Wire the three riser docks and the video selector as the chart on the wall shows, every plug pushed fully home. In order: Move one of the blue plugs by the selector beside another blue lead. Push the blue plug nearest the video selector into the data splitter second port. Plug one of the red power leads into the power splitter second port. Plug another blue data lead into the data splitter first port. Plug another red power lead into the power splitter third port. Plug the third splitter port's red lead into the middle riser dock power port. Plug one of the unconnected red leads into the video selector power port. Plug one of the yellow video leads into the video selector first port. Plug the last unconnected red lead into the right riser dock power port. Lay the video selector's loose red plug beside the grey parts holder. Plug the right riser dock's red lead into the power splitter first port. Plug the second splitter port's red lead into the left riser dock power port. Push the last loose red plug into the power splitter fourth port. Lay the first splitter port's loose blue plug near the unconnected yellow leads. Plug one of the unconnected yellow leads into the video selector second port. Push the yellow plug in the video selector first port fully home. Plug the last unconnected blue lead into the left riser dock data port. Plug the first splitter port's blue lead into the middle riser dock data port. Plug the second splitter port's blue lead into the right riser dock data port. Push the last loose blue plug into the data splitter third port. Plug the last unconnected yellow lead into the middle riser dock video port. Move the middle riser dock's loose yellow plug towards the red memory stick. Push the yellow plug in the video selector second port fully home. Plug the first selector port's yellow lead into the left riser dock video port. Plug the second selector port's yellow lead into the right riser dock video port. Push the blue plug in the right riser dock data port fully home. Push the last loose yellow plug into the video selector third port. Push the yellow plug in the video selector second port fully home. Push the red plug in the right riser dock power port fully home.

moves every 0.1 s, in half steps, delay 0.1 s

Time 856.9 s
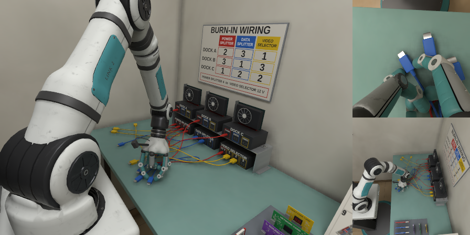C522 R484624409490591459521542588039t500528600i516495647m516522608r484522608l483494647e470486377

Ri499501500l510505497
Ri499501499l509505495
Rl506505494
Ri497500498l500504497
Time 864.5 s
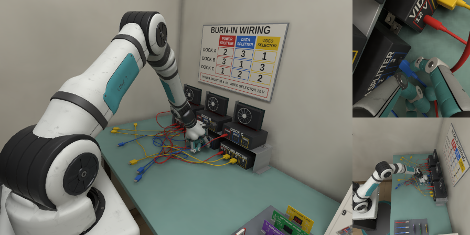C522 R543621469554581522419558488039t500528600i511495645m516522608r484522608l483502646e479500387

R506500500
R504502500
R504502500
hold
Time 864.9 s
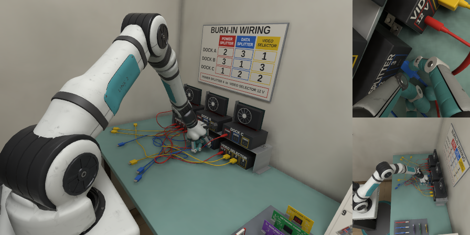C522 R544621469554581522419557488039t500528600i510494645m516522608r484522608l485504645e480500387

R504500500
hold
hold
hold
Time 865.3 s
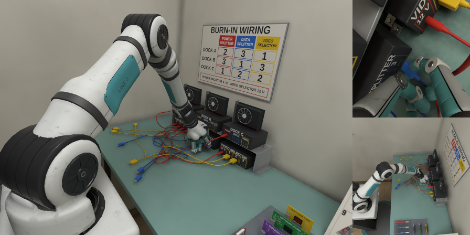C522 R544621469554581522419557489039t500528600i511494645m516522608r484522608l485505645e480501387

hold
hold
R498496498
R494494494
R491494493
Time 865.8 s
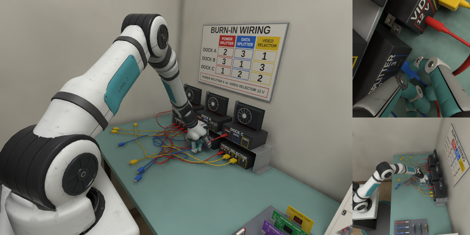C522 R544621469554581522419557489039t500528600i510494645m516522608r484522608l485505645e480500387

R491496493
R494496494
hold
hold
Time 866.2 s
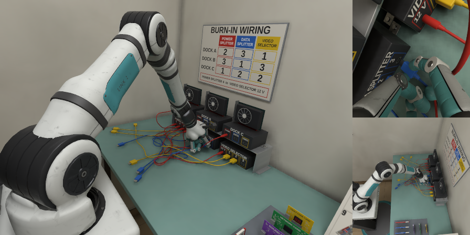C522 R543620468554581522419557489039t500528600i510493645m516522608r484522608l485505645e479499386

hold
hold
hold
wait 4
R504496498510502505500
